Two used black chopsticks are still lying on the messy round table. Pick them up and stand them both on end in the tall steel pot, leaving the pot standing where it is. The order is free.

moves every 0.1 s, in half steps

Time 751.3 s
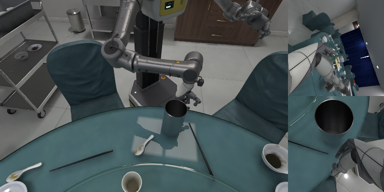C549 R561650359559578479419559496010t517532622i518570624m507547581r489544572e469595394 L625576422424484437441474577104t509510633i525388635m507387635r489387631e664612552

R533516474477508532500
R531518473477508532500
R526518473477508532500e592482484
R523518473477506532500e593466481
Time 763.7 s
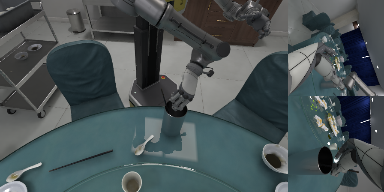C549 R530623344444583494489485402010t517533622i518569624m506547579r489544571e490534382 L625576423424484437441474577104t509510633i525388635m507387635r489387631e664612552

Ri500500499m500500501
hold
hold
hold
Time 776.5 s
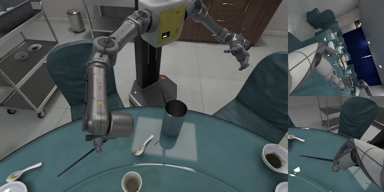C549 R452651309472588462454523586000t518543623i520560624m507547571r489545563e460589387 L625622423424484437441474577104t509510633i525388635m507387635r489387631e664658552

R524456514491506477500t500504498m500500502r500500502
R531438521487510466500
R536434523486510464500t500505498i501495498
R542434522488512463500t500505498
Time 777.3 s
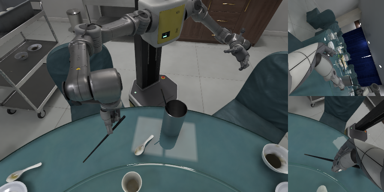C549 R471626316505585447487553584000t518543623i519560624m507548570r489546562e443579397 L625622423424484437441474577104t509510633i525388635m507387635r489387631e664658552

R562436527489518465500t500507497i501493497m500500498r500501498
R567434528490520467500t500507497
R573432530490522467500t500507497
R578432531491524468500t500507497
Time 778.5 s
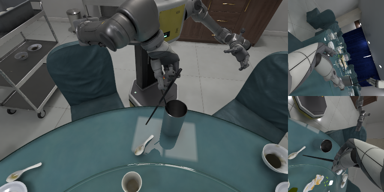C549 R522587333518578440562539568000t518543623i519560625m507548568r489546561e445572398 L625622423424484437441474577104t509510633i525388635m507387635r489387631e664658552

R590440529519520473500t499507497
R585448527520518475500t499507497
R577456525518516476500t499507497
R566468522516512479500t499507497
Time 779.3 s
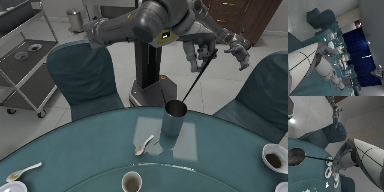C549 R545576340528583451578510562000t518543623i519560625m507548568r489546561e457571392 L625622423424484437441474577104t509510633i525388635m507387635r489387631e664658552

R499498503499500498500t499504499i501496498m500500502r500499502
Rt499504499m500499503r500499503
R499498503t499504498m500499504r500499503
R490508503t499504498r500499502
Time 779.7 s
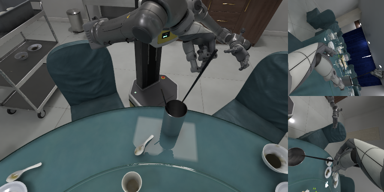C549 R545576340529583451578509562000t518543623i519560624m507547572r489545564e457572392 L625622423424484437441474577104t509510633i525388635m507387635r489387631e664658552

R478522506499500498500t499504498r500499502
R475540505t499504499m500500501
R482556506t499504499
R494572506t499504499
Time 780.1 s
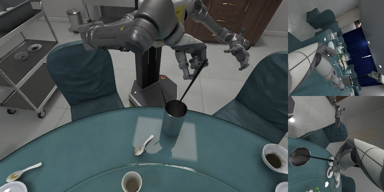C549 R541585341529582451578509561000t518543623i519560624m507547573r489544565e450575394 L625622423424484437441474577104t509510633i525388635m507387635r489387631e664658552

R497584506t499504498
R497590506t499504498
R495590507t499504498
R496586509t499504498
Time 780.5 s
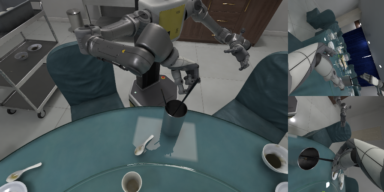C549 R541604341529582451578509561000t518543623i519560624m507547573r489544565e444580396 L625622423424484437441474577104t509510633i525388635m507387635r489387631e664658552

R496580509t499504498
R497570506t499504498
R497562506t499504499
R499548505t499504499
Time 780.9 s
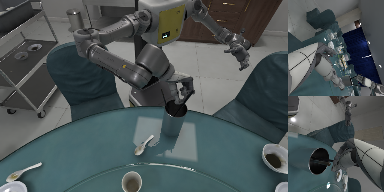C549 R540619342529582451578509561000t518543623i519560624m507547573r489544565e440585398 L625622423424484437441474577104t509510633i525388635m507387635r489387631e664658552

R499534505t499504499
R500518504t499504498
R500506504t499504498
Rt499504498
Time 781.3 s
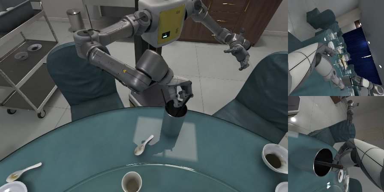C549 R540623343529582451578509562000t518543623i519560624m507547573r489544565e439586398 L625622423424484437441474577104t509510633i525388635m507387635r489387631e664658552

Rt499504498
Rt499504498
Rt499504498
Rt499504499
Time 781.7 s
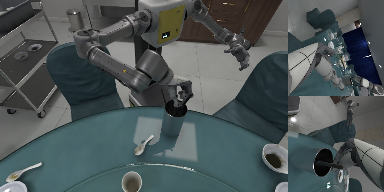C549 R540623343529582451578509562000t518543623i519560624m507547573r489544565e439586398 L625622423424484437441474577104t509510633i525388635m507387635r489387631e664658552

R500498500t499504499
Rt499504499
Rt499504498
Rt499504498
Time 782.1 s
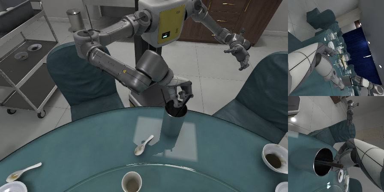C549 R540623342529582451578509562000t518543623i519560624m507547573r489544565e439586398 L625622423424484437441474577104t509510633i525388635m507387635r489387631e664658552

Rt499504498
Rt499502499i500497499
Rt500501500i500499500
R499496503t500499500i500501500
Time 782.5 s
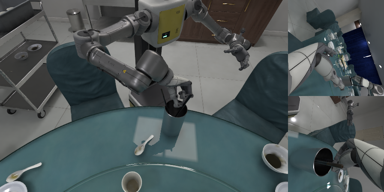C549 R540623342529582451578509562000t518543623i519560625m507547573r489544565e439586398 L625622423424484437441474577104t509510633i525388635m507387635r489387631e664658552

hold
Rt500498500i500502500
R500498504t499496500i499504500m500500502r500499503
Rt499493499i499507499m500500505r500499504
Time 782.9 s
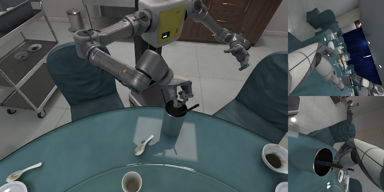C549 R540623342529582451578509562000t518539623i519563624m507547574r489544567e439586398 L625622423424484437441474577104t509510633i525388635m507387635r489387631e664658552

Rt499491499i499508499m500500505r500499504
Ri499505500m500499503r500500503
Rm500500502
Rt500499500
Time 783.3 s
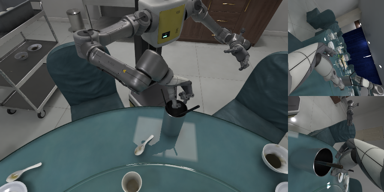C549 R540623342529582451578509562010t517532622i518570624m507547579r489543571e439586398 L625622423424484437441474577104t509510633i525388635m507387635r489387631e664658552

Rm499501502r500500501
hold
hold
R491476517t500498500i500502499
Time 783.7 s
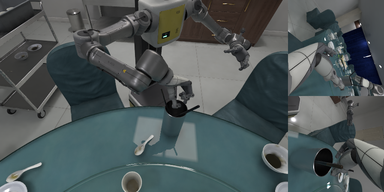C549 R540623343529582451578509562011t517532622i518570624m506547580r489543571e439586398 L625622423424484437441474577104t509510633i525388635m507387635r489387631e664658552

R483454531t499494500i499506499
R475434544t499494500
R474424554
R471420563
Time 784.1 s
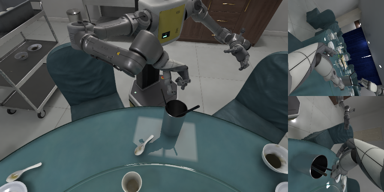C549 R535609352529582451578509561020t516526622i517576623m506547580r489543571e434580403 L625622423424484437441475577104t509510633i525388635m507387635r489387631e664658552

R473422569
R478426577
R479432584
R483442586
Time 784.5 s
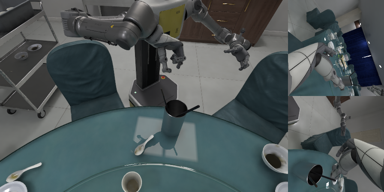C549 R530595368529582450578510561020t516526622i517576623m506547580r489543571e427571413 L625622423424484437441474577104t509510633i525388635m507387635r489387631e664658552

R488452583
R493464571
R495474556
R498484533
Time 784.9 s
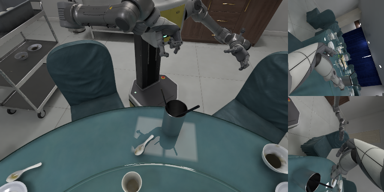C549 R529588381529582450578510561020t516526622i517576623m506547580r489543571e422566420 L625622423424484437441474577104t509510633i525388635m507387635r489387631e664658552

hold
hold
hold
hold
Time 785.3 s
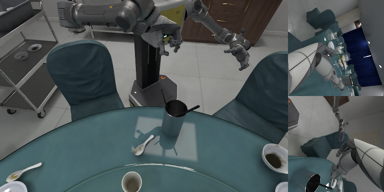C549 R529588381529582451578509562020t516526622i517576623m506547580r489543571e422566421 L625622423424484437441474577104t509510633i525388635m507387635r489387631e664658552

hold
hold
hold
hold
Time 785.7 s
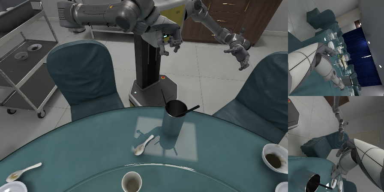C549 R529588381529582451578509562020t516526622i517576623m506547580r489543571e422566421 L625622423424484437441474577104t509510633i525388635m507387635r489387631e664658552

hold
hold
hold
hold
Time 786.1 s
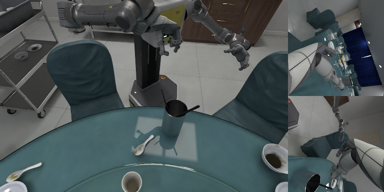C549 R529588381529582451578509562020t516526622i517576623m506547580r489543571e422566421 L625622423424484437441474577104t509510633i525388635m507387635r489387631e664658552

hold
hold
